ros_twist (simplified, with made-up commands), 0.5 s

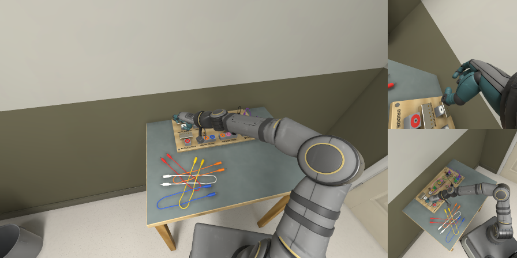R 514 303 162, 28 37 -89, 32 83 45, 16, tips 14 19 91, 14 60 91, 6 37 62. Base. Camera 20 171 654, 69 10 -71, 15 -99 0

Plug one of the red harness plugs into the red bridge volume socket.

twist: {linear: {x: -0.082, y: 0.019, z: -0.035}, angular: {x: 0.37, y: 0.81, z: -0.97}}
gripper: {position: 0.016}
thumb: {thumb_x: 0.000, thumb_y: 0.000, thumb_z: 0.000}
index: {index_x: 0.000, index_y: 0.000, index_z: 0.000}
middle: {middle_x: 0.000, middle_y: 0.000, middle_z: 0.000}
cmd_vel: {linear: {x: 0.000, y: 0.000}, angular: {z: 0.000}}
